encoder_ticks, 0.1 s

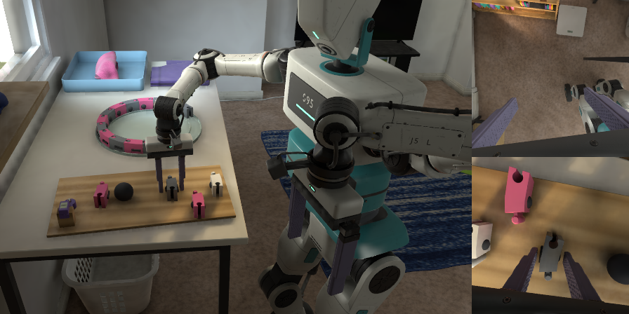R joints 70 56 -81 110 -103 87 -28, 423 -256 34, 1 0 -100, 99 -14 0, 50. L joints 2 119 16 122 124 -89 35, 319 353 276, 0 0 -100, 0 -100 0, 128. Torso joints 370. Base. Camera 663 817 821, -33 -78 -53, -93 36 3
2846,2685,1128,3303,875,3033,1727,50,2074,3399,2225,3432,3454,1037,2444,128,370,0,0,2048

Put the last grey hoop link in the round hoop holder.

2846,2685,1128,3304,875,3033,1727,10,2074,3400,2225,3432,3454,1037,2444,128,370,0,0,2048
